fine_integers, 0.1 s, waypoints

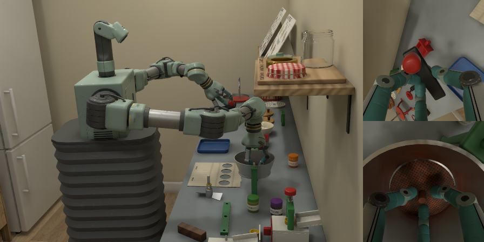R 575 6 109, 0 0 -100, -99 10 0, 26, tips 0 -21 147, 18 10 147, -19 11 146. L 497 382 255, 59 23 -77, -42 -73 -54, 13, tips 0 22 146, 6 -9 141, -6 -9 141. Base. Camera 404 -1548 800, -7 95 -30, 100 5 -6
57480,553,10924,21056,-23288,-72,2609,0,-2054,14672,1821,1022,14675,-1867,1110,14635,49672,38160,25526,-24803,8184,-7259,1299,0,2151,14574,569,-944,14127,-554,-944,14102,0,0,0

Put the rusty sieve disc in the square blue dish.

57527,539,10454,21069,-23327,-26,1684,0,-1547,14673,1380,853,14669,-1499,841,14635,49660,38192,25524,-24803,8158,-7254,1969,0,-1148,12473,-1863,1094,11749,1807,1091,11816,18,-64,1
